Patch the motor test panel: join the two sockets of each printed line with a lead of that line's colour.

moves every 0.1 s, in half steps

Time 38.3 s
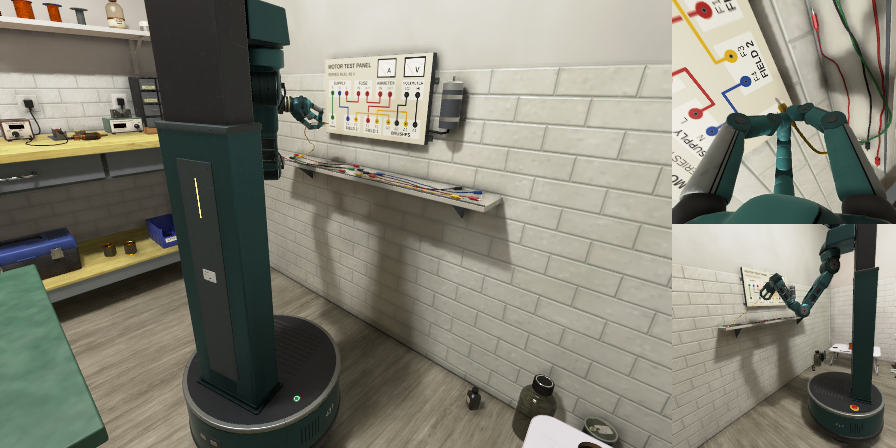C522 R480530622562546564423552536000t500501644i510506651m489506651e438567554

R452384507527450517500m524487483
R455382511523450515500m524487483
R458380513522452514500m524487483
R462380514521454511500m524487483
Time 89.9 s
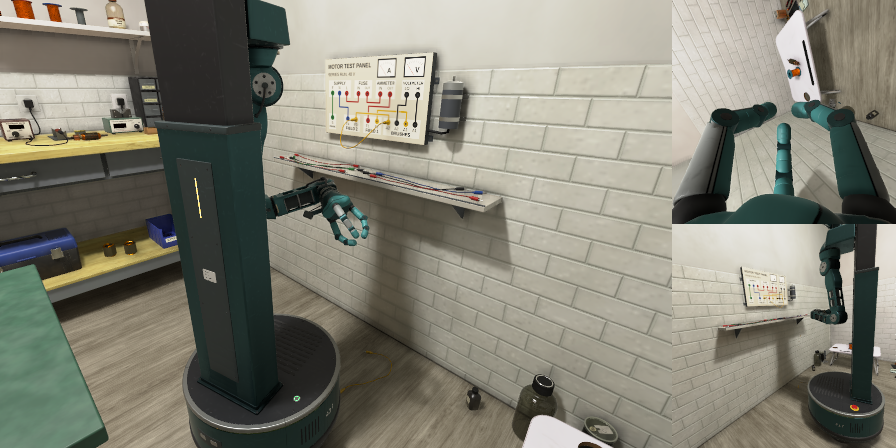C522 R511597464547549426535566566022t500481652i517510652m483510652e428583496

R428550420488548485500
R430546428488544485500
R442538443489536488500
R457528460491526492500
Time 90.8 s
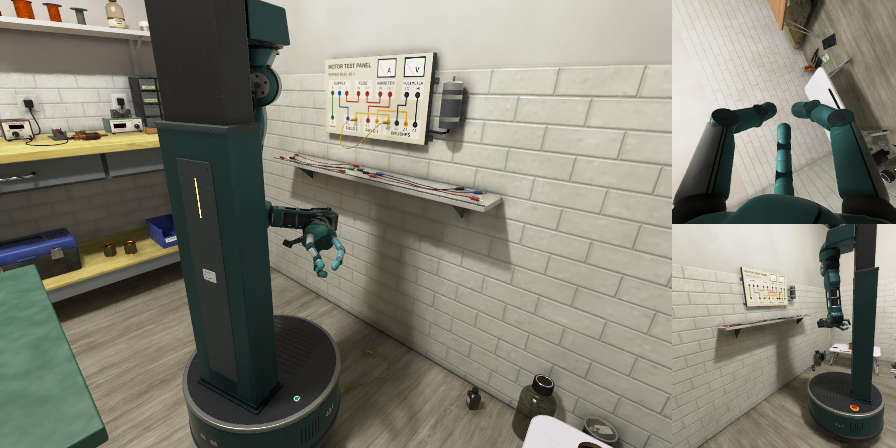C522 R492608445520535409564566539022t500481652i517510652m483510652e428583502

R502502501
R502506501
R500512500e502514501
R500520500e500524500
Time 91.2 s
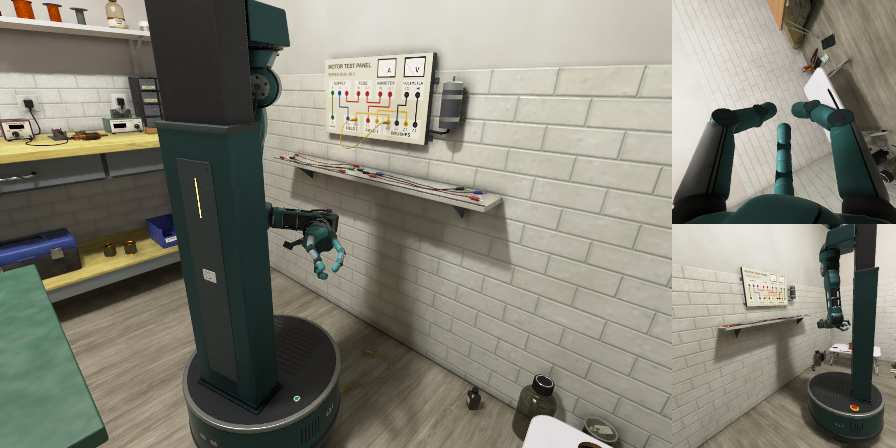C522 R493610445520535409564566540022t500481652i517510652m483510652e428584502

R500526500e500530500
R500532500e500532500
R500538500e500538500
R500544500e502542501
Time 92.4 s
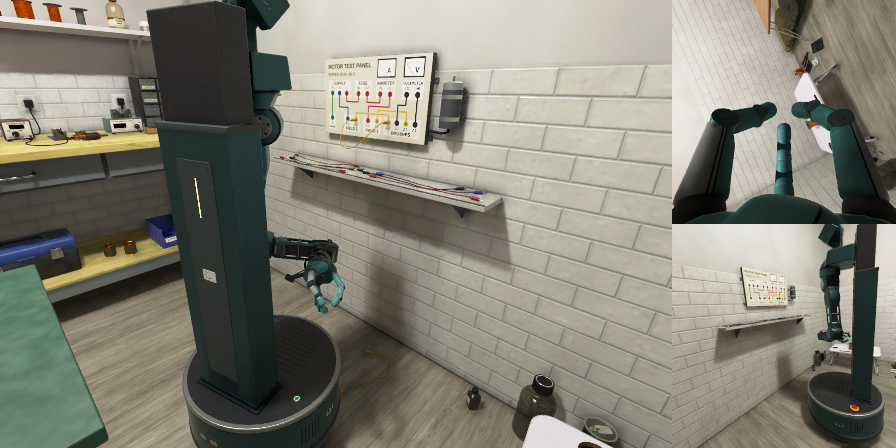C522 R493637445520535409564566540022t500481652i517510652m483510652e429609502

R500540500e500542500
R500540500e500542500
R500540500e500542500
R499540502e500542500
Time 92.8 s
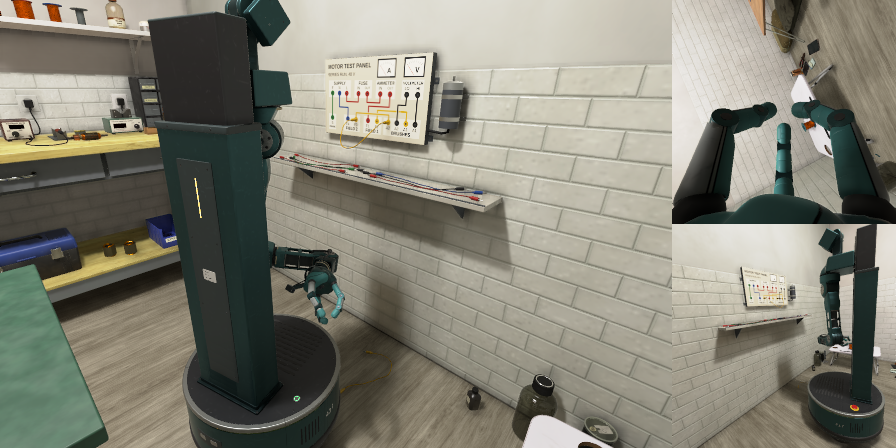C522 R493646445520535409564566540022t500481652i517510652m483510652e429618502

R500542500e500542500
R498544499e500542500
R500542500e500542500
R500540500e500542500
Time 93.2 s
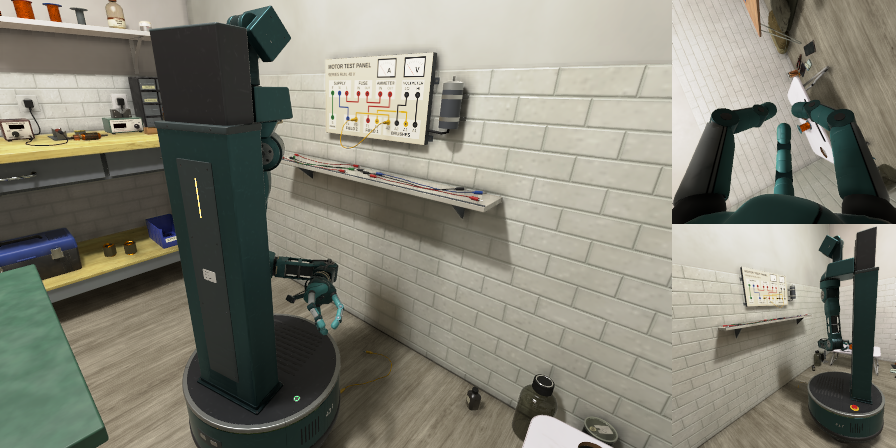C522 R493654445520535409564566540022t500481652i517510652m483510652e429627502

R500542500e502542501
R500542500e502542501
R500540500e500542500
R500540500e500542500
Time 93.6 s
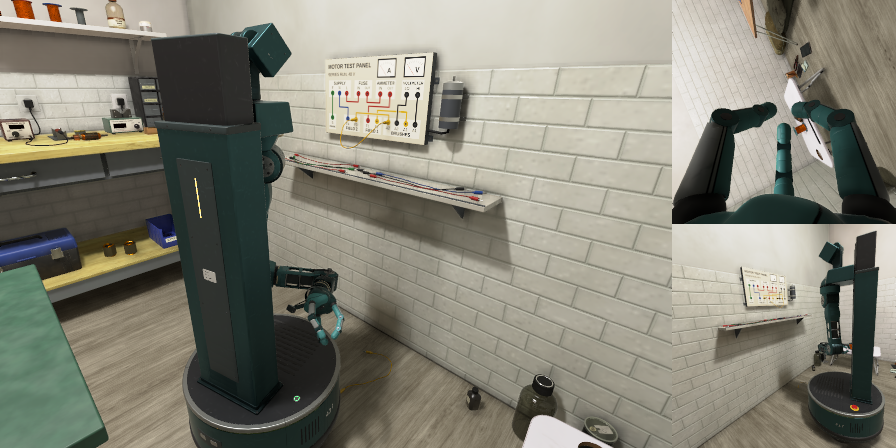C522 R493664445520535409564566540022t500481652i517510652m483510652e429636502

R500542500e500542500
R500542500e500542500
R500544500e502542501
R500540500e500542500
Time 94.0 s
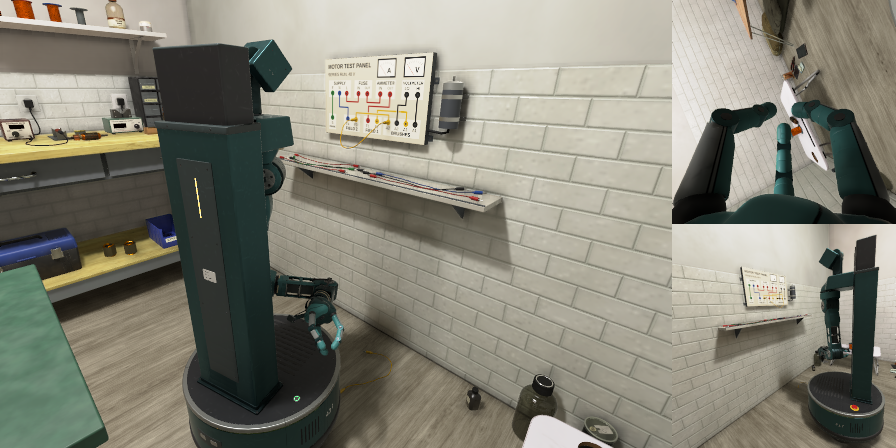C522 R493673445520535409564566540022t500481652i517510652m483510652e429645502

R500540500e500542500
R500542500e500542500
R500542500e500542500
R500542500e500542500
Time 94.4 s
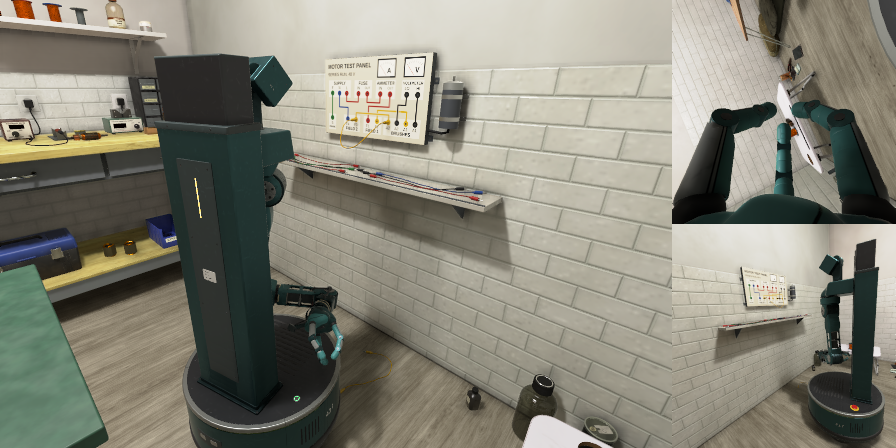C522 R493682445520535409564566540022t500481652i517510652m483510652e429654502

R500542500e500542500
R500542500e500542500
R500542500e500542500
R500542500e500542500
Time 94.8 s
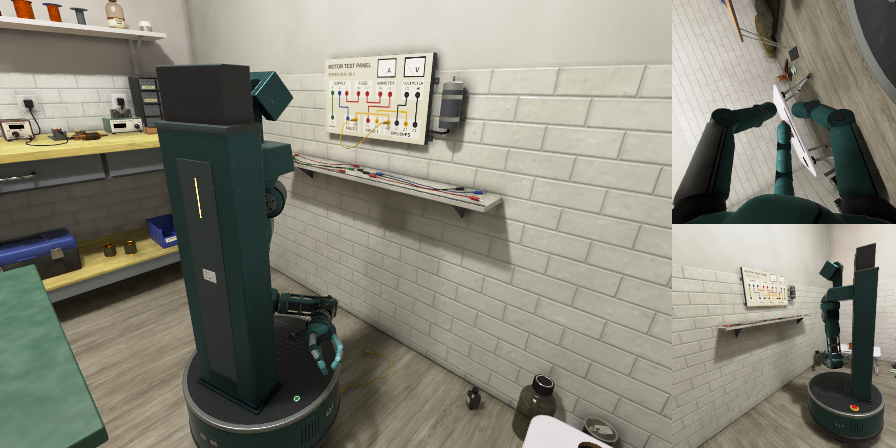C522 R493691445520535409564566540022t500481652i517510652m483510652e429663502

R500540500e500542500
R500540500e500542500
R500540500e500542500
R500536500e500542500
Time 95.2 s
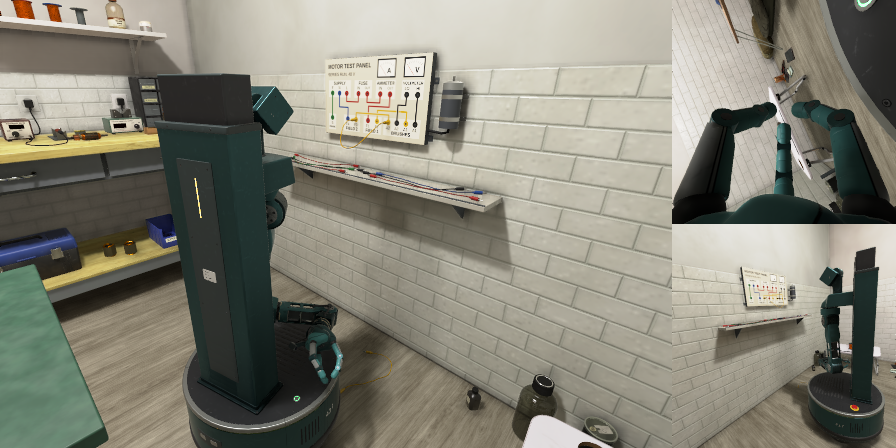C522 R493699445520535409564566540022t500481652i517510652m483510652e429672502

R500528500e497540501
R499522502e498530499
R500516500e500518500
R500508500
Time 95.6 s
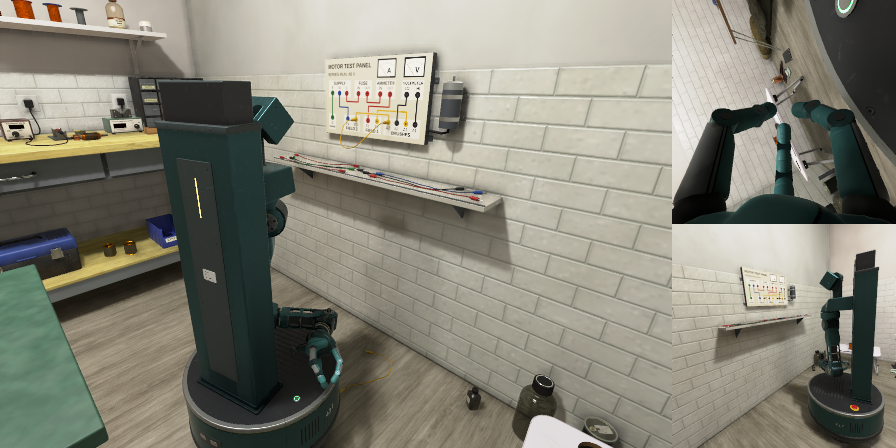C522 R493703445520535409564566540022t500481652i517510652m483510652e428679501

hold
hold
hold
B500500501
B500500507
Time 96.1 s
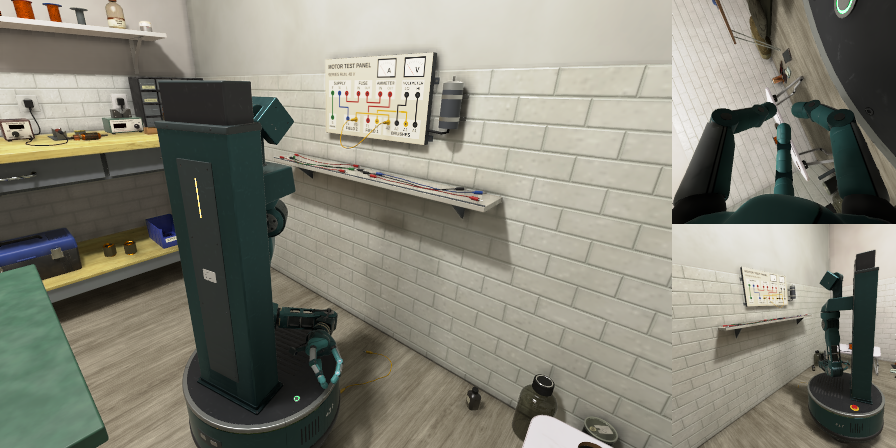C522 R493704445520535409564566540022t500481652i517510652m483510652e428679502

B500500517
B500500530
B500500541
B500500551
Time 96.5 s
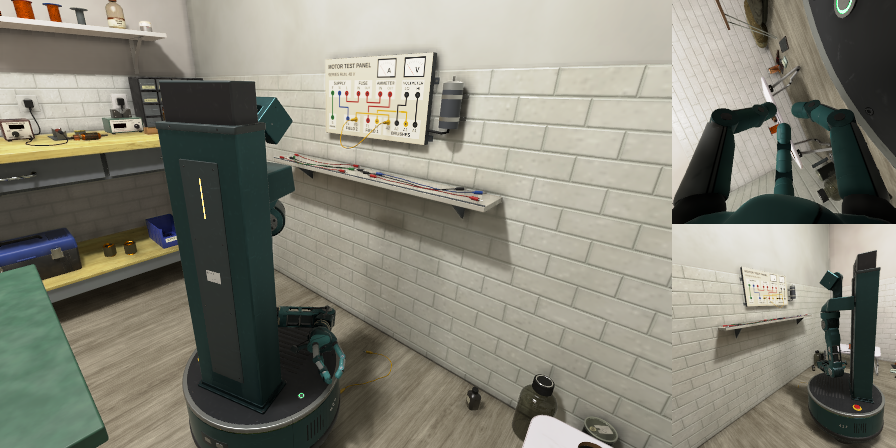C522 R496704449527535411560566545022t500481652i517510652m483510652e427679501

B500500559
B500500567
B500500572
B499500577
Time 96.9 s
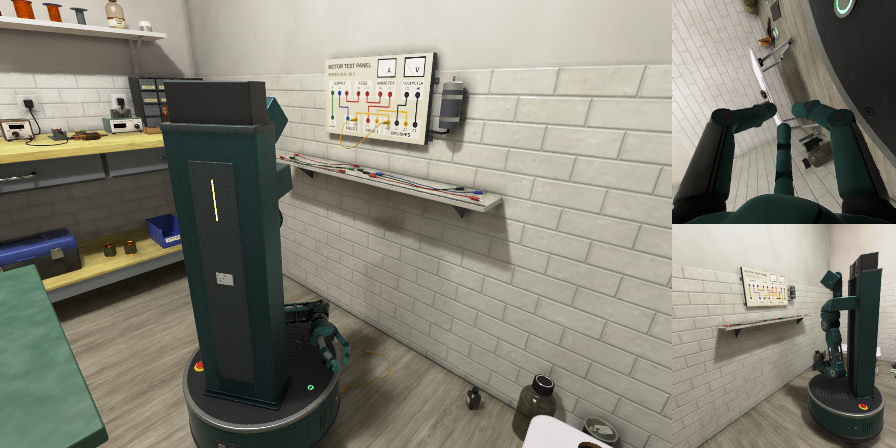C522 R502704463546535419549566557022t500481652i517510652m483510652e424679499

B499500579
B500500580
R501500503 B500500578
B500500575
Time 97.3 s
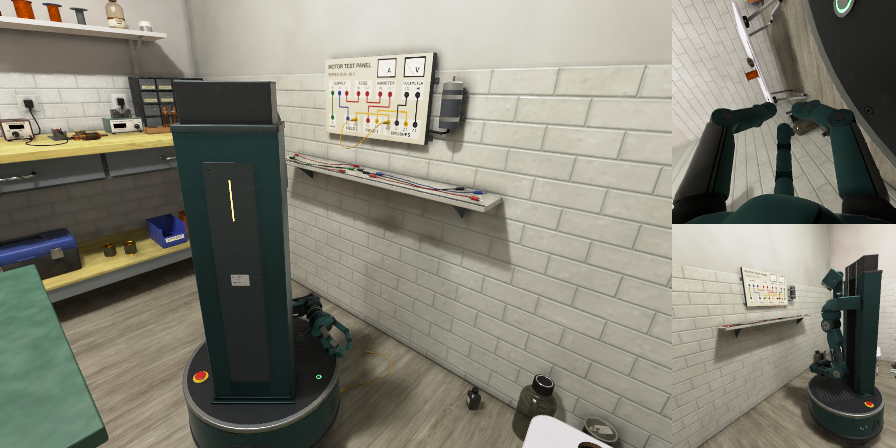C522 R505704479564535432535566567022t500481652i517510652m483510652e421679495

R500500500 B499500571
B499500565
B500500557
B500500548
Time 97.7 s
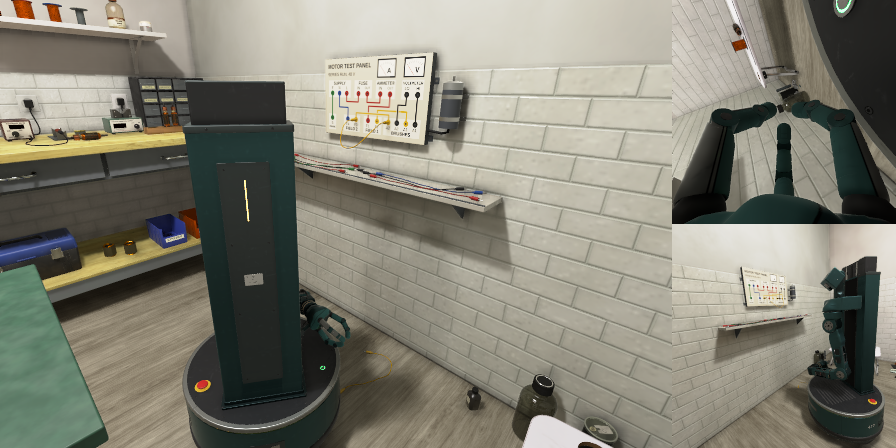C522 R505704492576535445522566572022t500481652i517510652m483510652e420679492

B500500537
B499500526
R501500498 B500500514
B502500503
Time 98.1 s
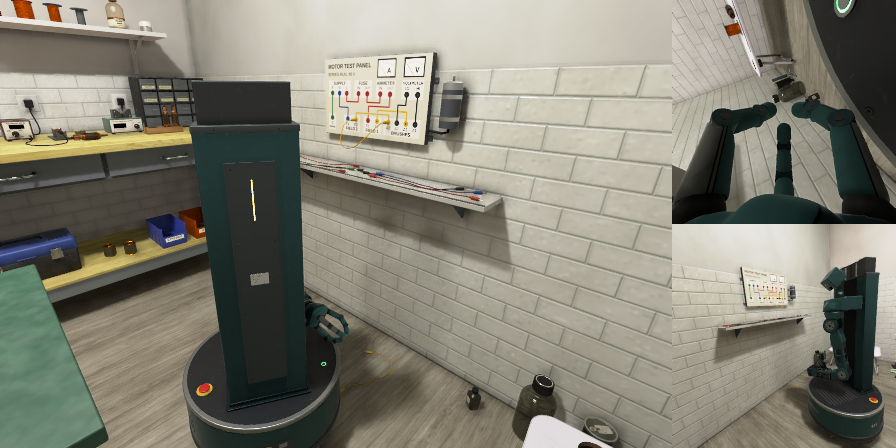C522 R505704496579535450517566573022t500481652i517510652m483510652e419679490

B509500494
B520500487
B532500480
B543499473
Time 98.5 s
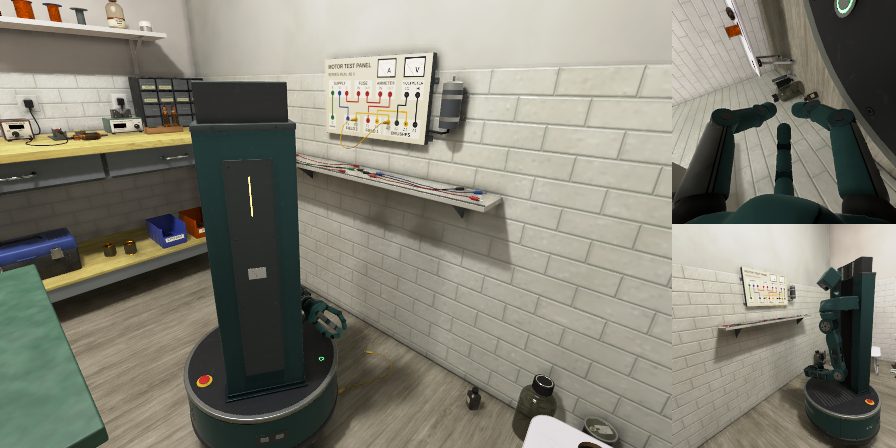C522 R502704504578535448519566573022t500481652i517510652m483510652e417679498

R500502500500502500500 B552498467
B559498465
R500500500 B563498464
B566497462
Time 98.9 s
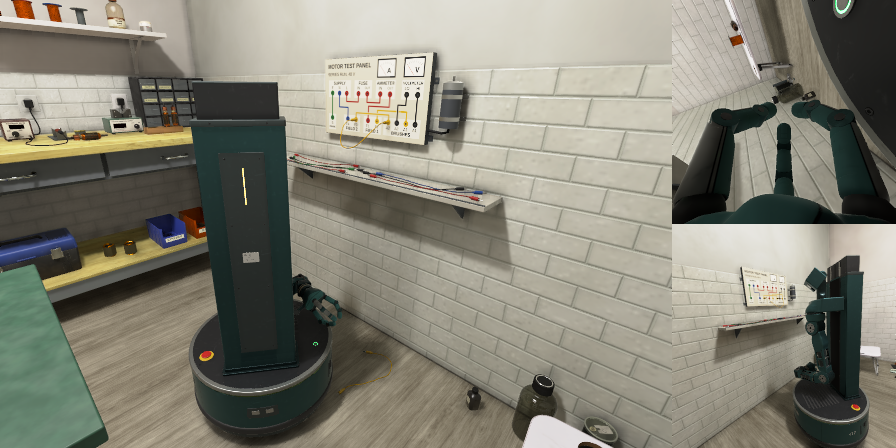C522 R498704521571535439527566570022t500481652i517510652m483510652e413679524

B567497460
B567497462
B563498466
B558498469
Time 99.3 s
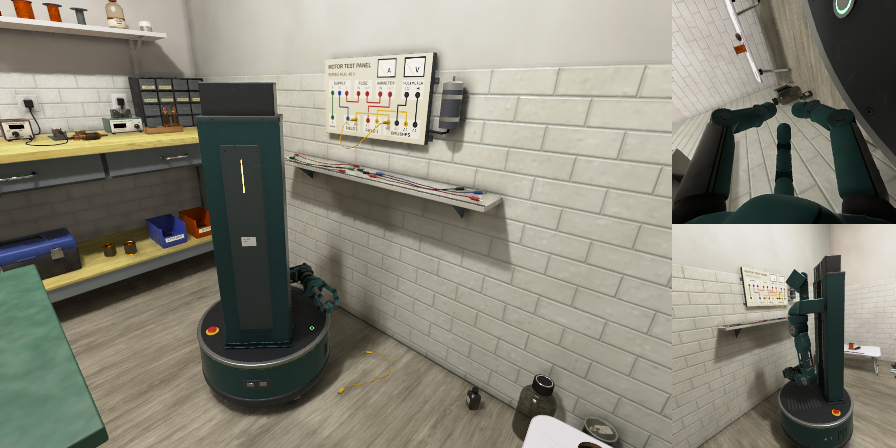C522 R495704539565535432534566567022t500481652i517510652m483510652e411679554

B550498472
B542498476
B532499484
B520499491
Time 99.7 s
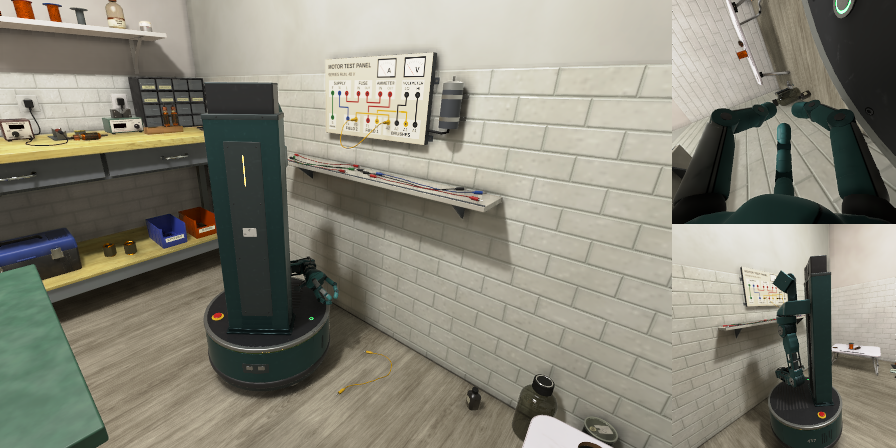C522 R494704554559535428539566564022t500481652i517510652m483510652e411679574

B508499496
B501499496
B500499493
B500499485
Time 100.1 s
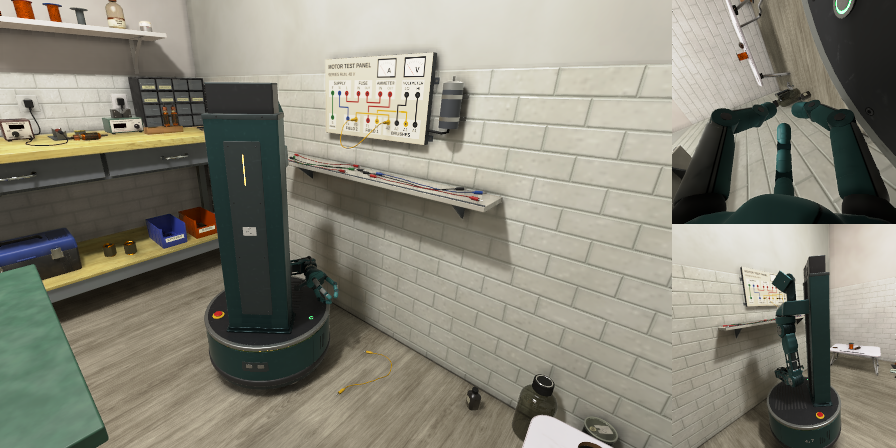C522 R494704554558535427540566564022t500481652i517510652m483510652e411679576

B500499478
B500499471
B500499466
B500499460
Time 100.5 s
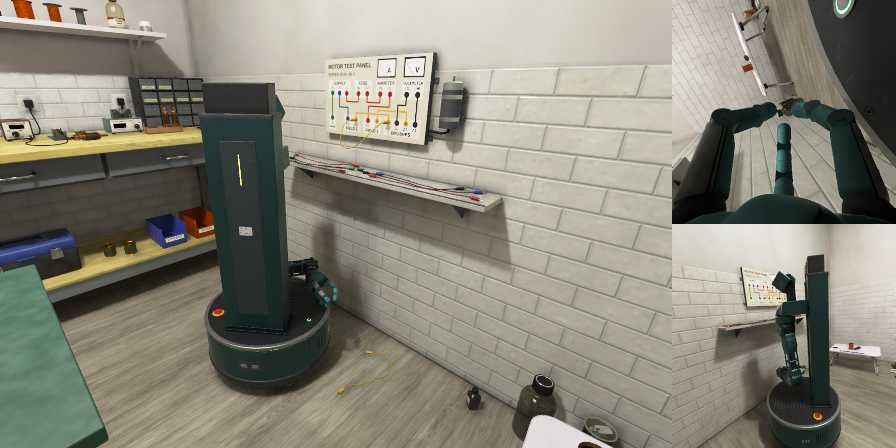C522 R493704549552535423545566560022t500481652i517510652m483510652e412679577

B500499455
B500499449
B500499444
B500499439
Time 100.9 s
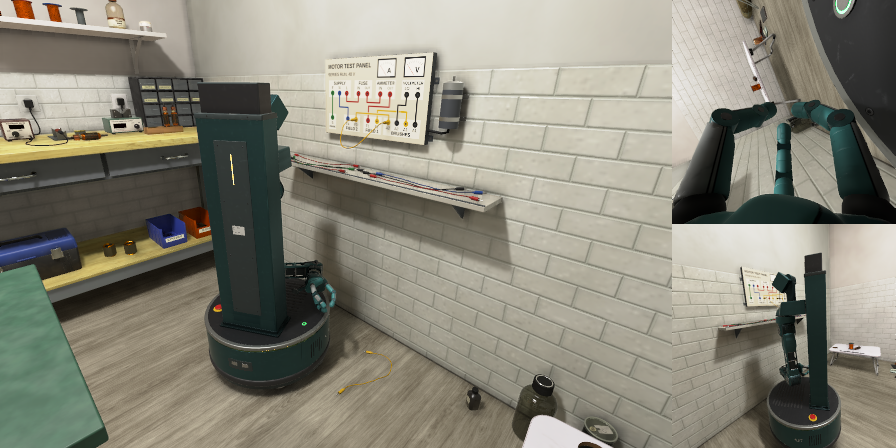C522 R489704538538535415554566552022t500481652i517510652m483510652e414679579

R498500499 B500499435
B500499431
B499499427
B499499424
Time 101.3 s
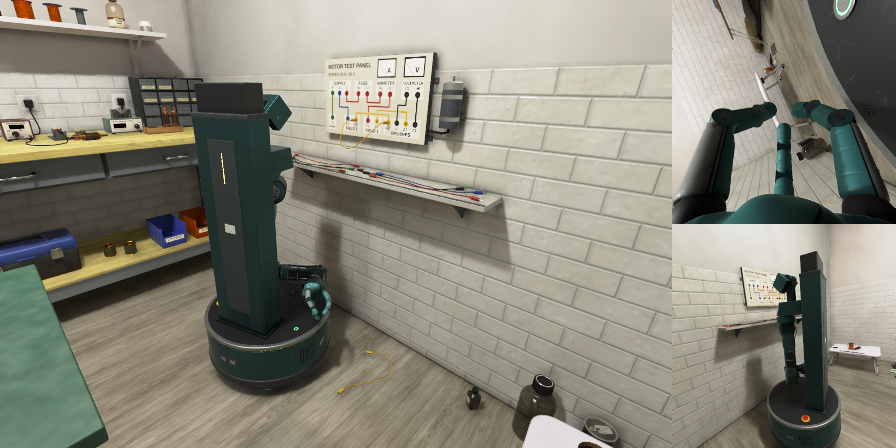C522 R482704525520535409564566539022t500481652i517510652m483510652e417679582

B499499421
B500499418
B500499416
B499499415
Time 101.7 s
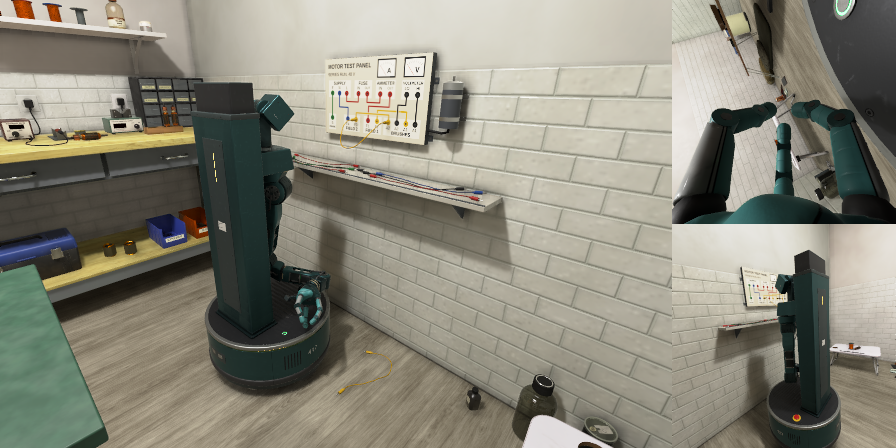C522 R471704513497535406572566523022t500481652i517510652m483510652e422679583

B499499414
B499499413
B499499413
B499499413
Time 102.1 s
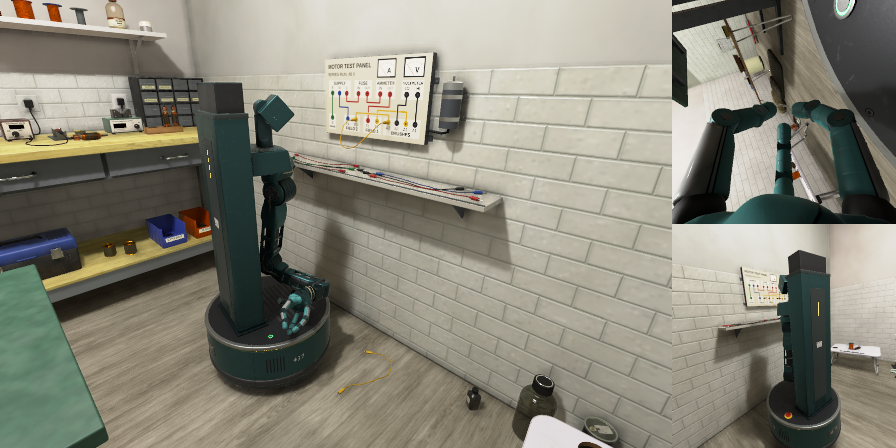C522 R456704503473535410575566504022t500481652i517510652m483510652e426679584

B499499414
B499499416
B499499418
B499499420
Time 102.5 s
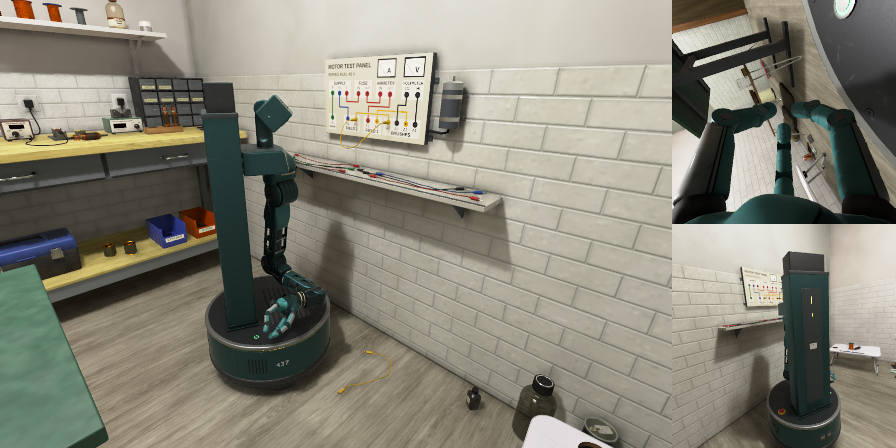C522 R442704499454535418574566487022t500481652i517510652m483510652e431679584

B499499423
B499499426
B499499430
B499498434
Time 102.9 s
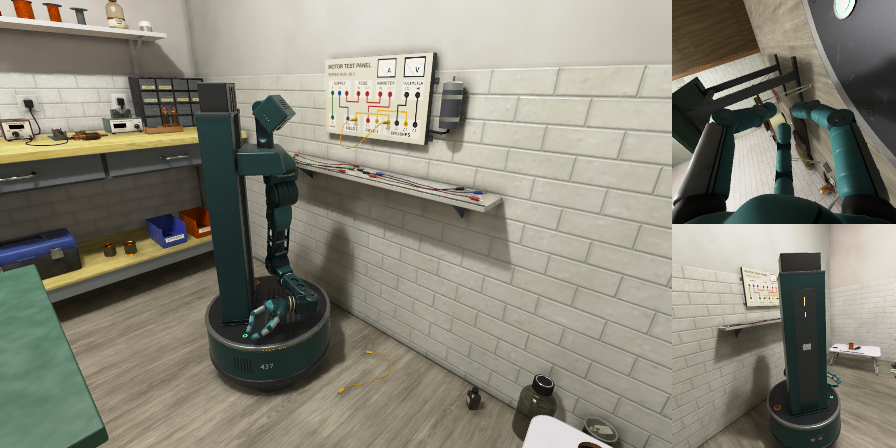C522 R425704497436535432569566469022t500481652i517510652m483510652e435679582

B499498438
B499498443
B499498449
B499498454
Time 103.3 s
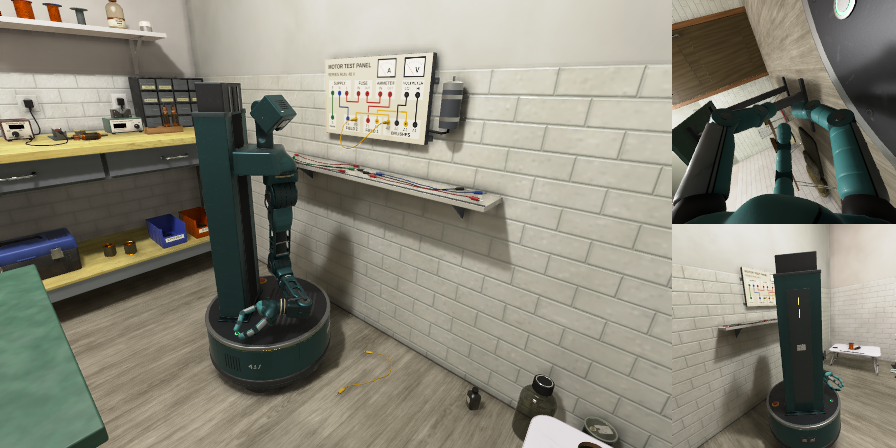C522 R414704498425535444563566458022t500481652i517510652m483510652e438679580

B499498459
R501500498 B499498465
B499498471
B499498477
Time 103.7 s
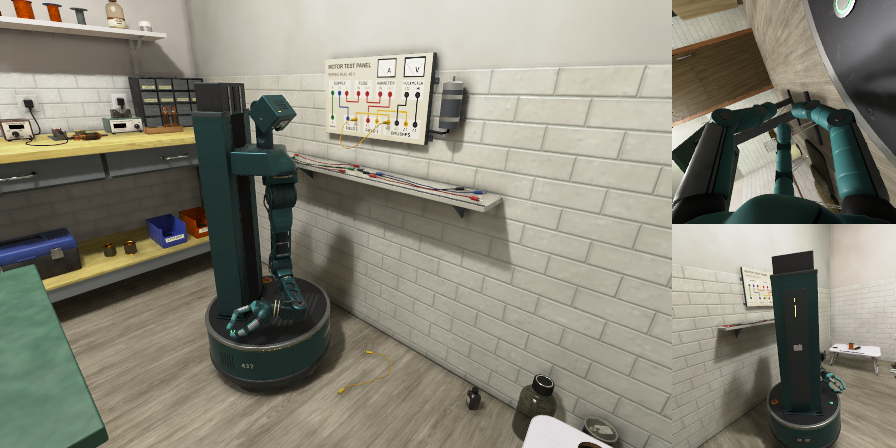C522 R407704500420535451558566452022t500481652i517510652m483510652e440679579

B499498484
R502500501 B499498490
hold
hold
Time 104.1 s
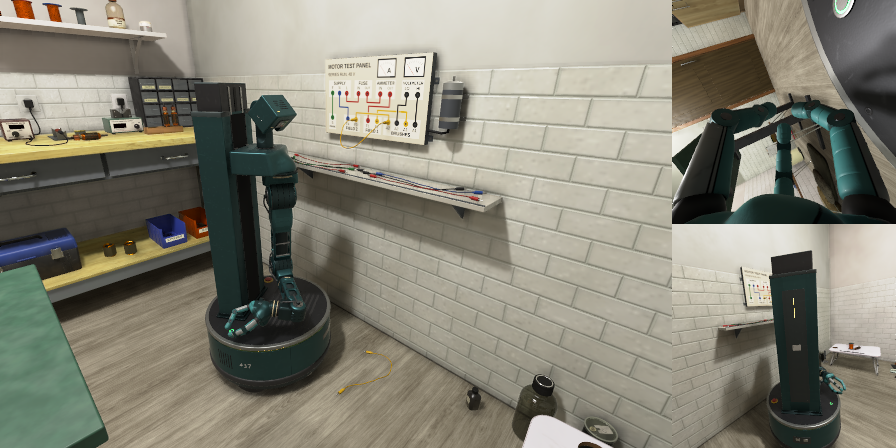C522 R406704500419535453557566451022t500481652i517510652m483510652e440679578

R501500498t500499500i501500500m499501500 B500500500
R507502493503498499500
R514504483506498499500
R524506470510496499500
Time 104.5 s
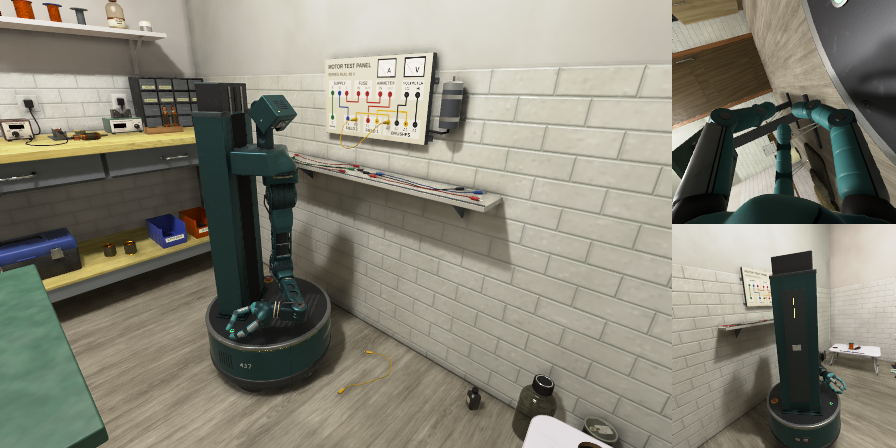C522 R408704498420537454558567453024t500480652i517510652m482510652e441679577

R537508457513492499500
R550512449518490498500
R559514443521490497500
R563514443521490497500
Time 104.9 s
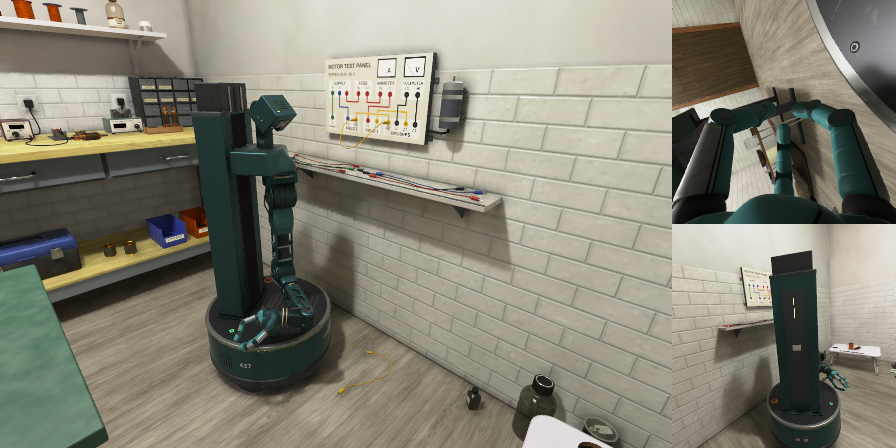C522 R418707488423543454561571465024t500480652i518510652m482510652e444681567

R567514446521488497500
R568516451521486497500
R571520458521486497500
R573526469523486498500
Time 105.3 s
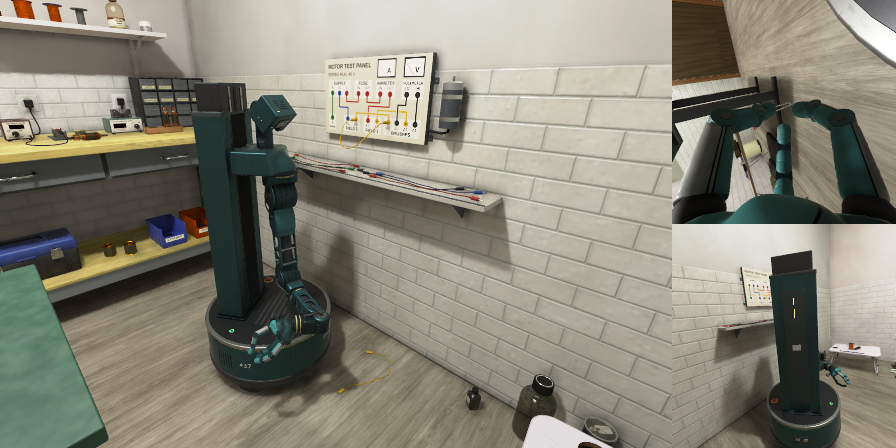C522 R432711478427552454564574482024t500480652i518510652m482510652e451681555

R575532477524484496500
R574538489524482496500
R572542499524482496500
R571544508524482496500
